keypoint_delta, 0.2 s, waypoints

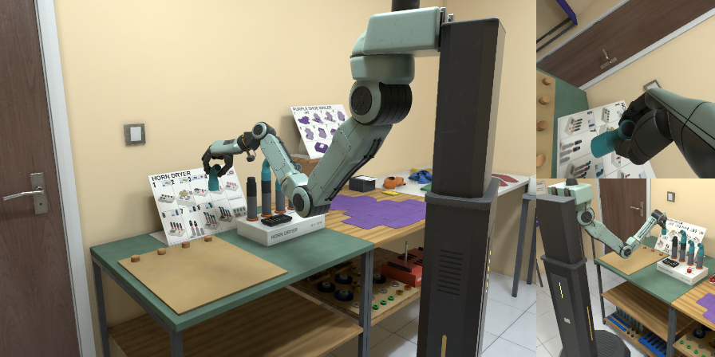R -215 292 1540, -35 83 43, -92 -39 1, 24, tips 19 34 148, 31 78 150, 8 77 149, -13 52 68. Base. Camera 584, 0 21 98, 100 2 0

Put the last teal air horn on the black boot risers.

R542473519486494499514505498t503523492i498487496m500489496r500500500 B500500500
